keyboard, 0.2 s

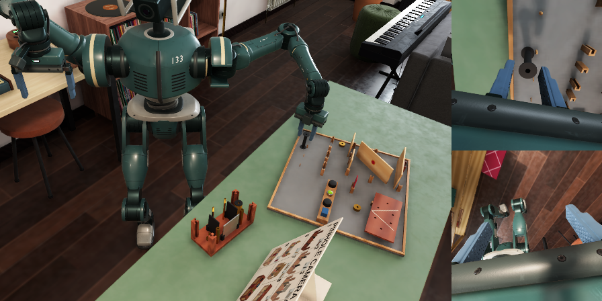R -430 582 867, 0 100 0, -100 0 -10, 110. L 372 903 1160, -1 100 0, 85 1 -53, 37. Base. Camera 976, 5 65 76, 100 -7 0

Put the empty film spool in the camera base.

-
